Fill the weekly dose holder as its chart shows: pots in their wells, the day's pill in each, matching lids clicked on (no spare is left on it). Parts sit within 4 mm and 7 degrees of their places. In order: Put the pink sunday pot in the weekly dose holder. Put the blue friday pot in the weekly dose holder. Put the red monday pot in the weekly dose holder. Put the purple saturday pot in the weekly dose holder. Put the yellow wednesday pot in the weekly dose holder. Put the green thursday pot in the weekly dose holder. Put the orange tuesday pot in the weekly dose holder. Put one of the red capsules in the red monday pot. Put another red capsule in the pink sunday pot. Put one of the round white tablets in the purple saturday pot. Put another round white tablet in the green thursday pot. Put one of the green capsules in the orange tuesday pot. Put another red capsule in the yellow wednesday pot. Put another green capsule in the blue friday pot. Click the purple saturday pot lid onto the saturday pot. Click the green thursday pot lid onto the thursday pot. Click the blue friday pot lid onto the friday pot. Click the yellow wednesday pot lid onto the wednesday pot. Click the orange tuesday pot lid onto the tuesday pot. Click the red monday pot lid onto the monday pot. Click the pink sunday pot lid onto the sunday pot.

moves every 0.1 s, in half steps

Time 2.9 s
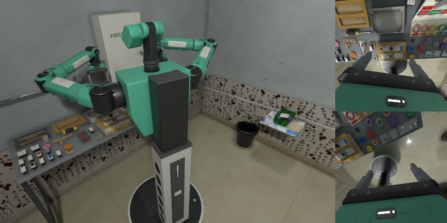C531 R483618578500600499587500549110e575576588 L372627566499600500587501549110e337592483

R501498497 L501498497
R515502500 L487508488500496500500
R536510505 L466522473500490500500
R559518509 L444536458500484500500
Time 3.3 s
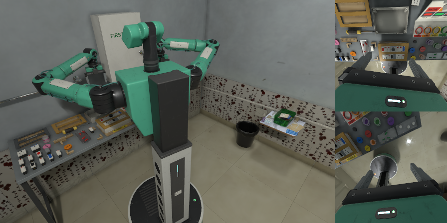C531 R488620579500600499587500549110e579577586 L367631563499600500585501553110e335593479

R575524511 L430544448500480500460
R585528514 L424550444500480500460
R585532514 L424552444500480500462
R583536514502502499500 L424552444500478500500
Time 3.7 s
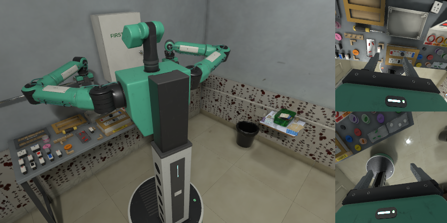C531 R506626582500600499587501549110e596585577 L351642551500600500575500566058e329599464

R579542514 L422550445500478500500
R565542511 L422550445500478500500
R548538507 L424552444500478500500
R527526504 L422552445500478500500
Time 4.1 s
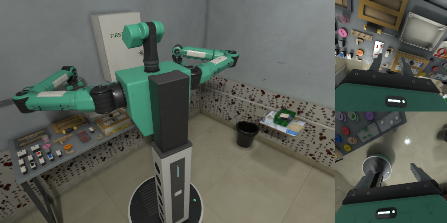C531 R519635585500600500588500548110e609592567 L334653539500600500564500577051e327603448

L422552445500478500500e496504441
Re498494501 L421552443500478500500e499502449
R499498498 L422548445501478502500e500512452
L424550444501478502500e502514456
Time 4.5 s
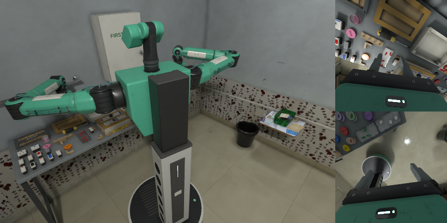C531 R519636585500600500588500548110e610592565 L317665527500600500550500587051e326605436

L425550446500480500500e502510462
L424550444500480500500
L423550447500478500500
R501498497 L424552444500478500500
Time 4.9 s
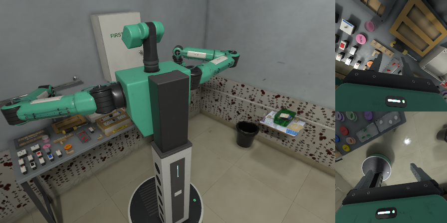C531 R519636585500600500588500548110e610592566 L300676516501600500535500593051e327607428

L425550446501480502500
L425552446501480502500
L428558449501480502500
L437560454500484500500
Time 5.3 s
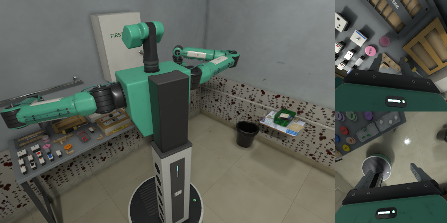C531 R519636585500600500588500548110e610592565 L284689504500600500521500598051e327610425

L448556461500492500500
L466540473501496502500
L484520487
hold
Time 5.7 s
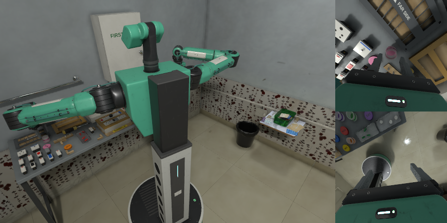C531 R519636585500600500588500548110e610592565 L278697500500600500519500598051e328613426

L502498499
hold
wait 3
R504498499 L503496497
L503494497
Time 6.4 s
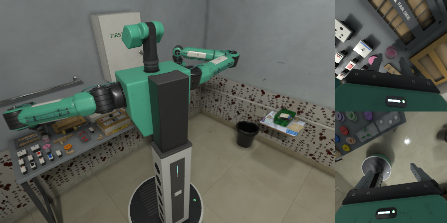C531 R519636585500600500588500548110e610592565 L278696499500600500518500598051e328613426

hold
hold
L502502499
L503520501
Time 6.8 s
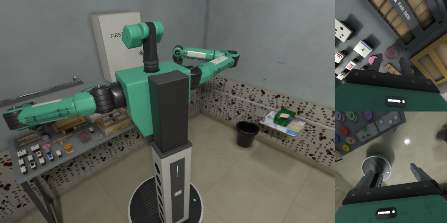C531 R519636585500600500588500548110e610592565 L278697499500600500519500598051e328613426

L504538500
L504544500
L503534501
L502518499
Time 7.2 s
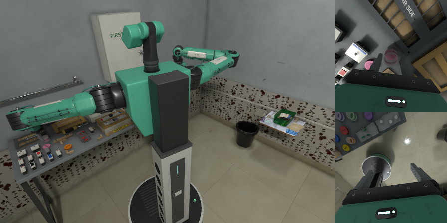C531 R519636585500600500588500548110e610592565 L278706500500600500519500598051e328616428

hold
hold
L502498499500500500486
L502498499
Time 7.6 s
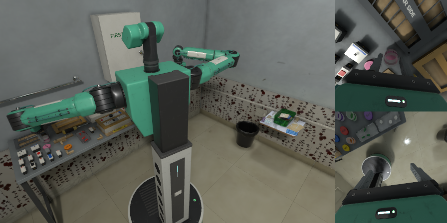C531 R519636585500600500588500548110e610592565 L278706500500600500519500598041e328616428

hold
hold
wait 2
L516472507500504500500e497484499
L535448518500510500500
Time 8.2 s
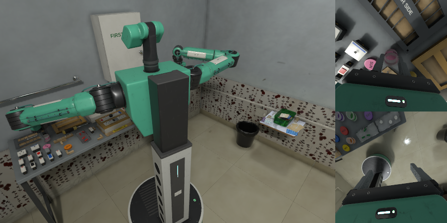C531 R519636585500600500588500548110e610592565 L280702501500600500521500598040e328615428

L562446531500518500500
L583458542500524500500
L593468549500524500500
L595476550500524500500
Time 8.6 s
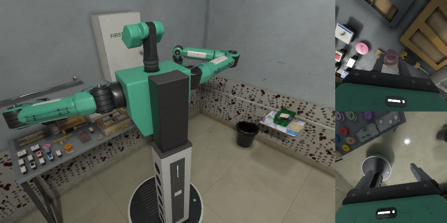C531 R519636585500600500588500548110e610592565 L298694511499600500537500593040e328612426

L597480550499524498500
L597480550499526498500
L598480551502526499500
L598480551502526499500e497500542
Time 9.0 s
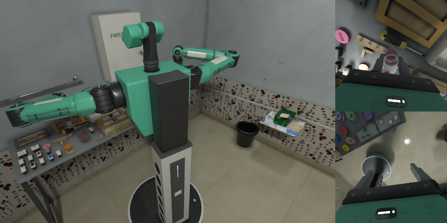C531 R519636585500600500588500548110e610592565 L319690522500600500554500584040e327612431

L595480550500526500500
L595482550499526498500
L597482550499526498500
L595480550500526500500
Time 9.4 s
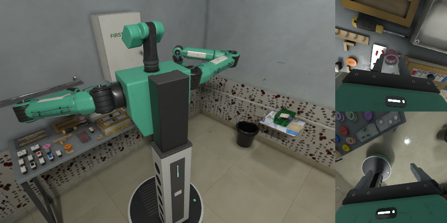C531 R519636585500600500588500548110e610592565 L339686533500600500569500572040e327613441

L595480550500526500500
L597480550502526499500
L597480550502526499500e512504575
L592482547500526500500e515502576
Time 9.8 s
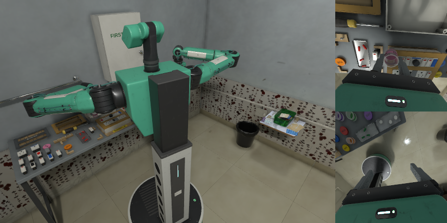C531 R519636585500600500588500548110e610592565 L360682545500600500582500557040e329615456

L579484542499522498500e517504571
L562488531499516498500e515504554
L535492516502510499500e508498531
Le504502511
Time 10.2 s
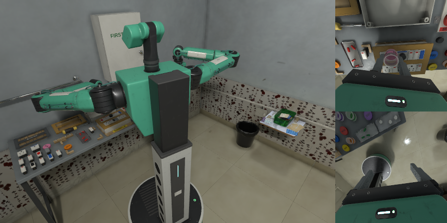C531 R519636585500600500588500548110e610592565 L371681551500600500588500548040e332615467

hold
hold
hold
hold
hold
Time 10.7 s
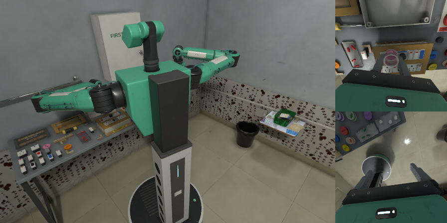C531 R519636585500600500588500548110e610592565 L371681551500600500588500548040e332615467

L499500498
hold
hold
hold
B501498500
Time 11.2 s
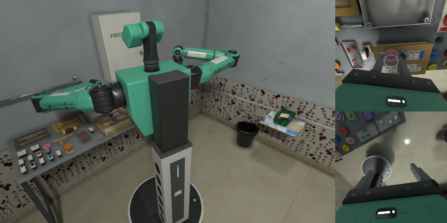C531 R519636585500600500588500548110e610592565 L370681551500600500588500548040e332615467

B502492500
B505484501
B508474501
L504498500498500501500 B511466501
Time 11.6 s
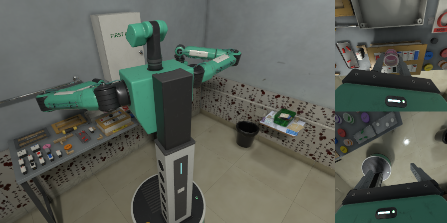C531 R525635591500600500588499548110e614592570 L376681557501600501588499548040e336615471

L505498502 B513459501
B515452501
B517446501
B518442502
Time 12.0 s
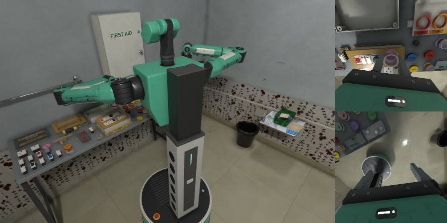C531 R540636608500600500587500549110e629592586 L391681573500600500587500549040e351615486

B519437502
B520434502
B521433501
B521434501
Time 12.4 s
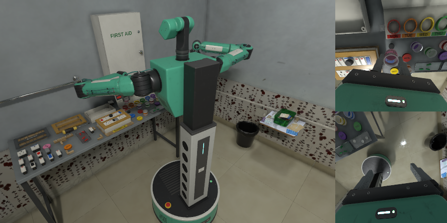C531 R560636630500600500587500549110e648592608 L411681594500600500587500549040e371615507

B521434502
B520436502
L499498496 B519439502
B518444501
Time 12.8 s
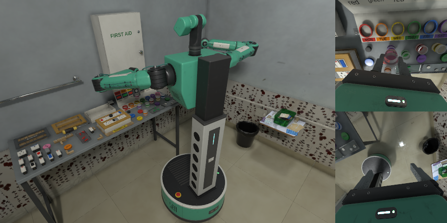C531 R579636651500600500587500550110e668592630 L430681614500600500587500550040e391615527

B516450501
B514456501
B511464501
B509471501
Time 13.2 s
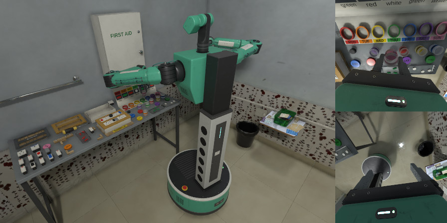C531 R591636665500600500587500550110e681592645 L443681628500600500587500550040e404615541

B506480501
B504488500
hold
hold
